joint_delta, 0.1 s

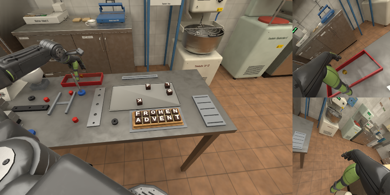R joints 143 78 -97 102 95 -98 24, 391 -411 349, 0 0 -100, 100 0 0, 96, tips 15 -12 123, 21 106 124, 4 106 125, -13 107 122, -28 104 102. L joints 90 87 -94 75 75 -52 26, 458 657 64, 0 0 -100, -85 -53 0, 96, tips 15 12 123, 23 -106 124, 7 -107 126, -10 -40 66, -22 -39 60. Torso joints 400. Base. Head 27 47. Camera 93 36 490, 62 31 -73, 45 -89 0

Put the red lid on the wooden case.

L480499490499500528510500t500500500i500500500m500500500r500500499l500500500 B500500500
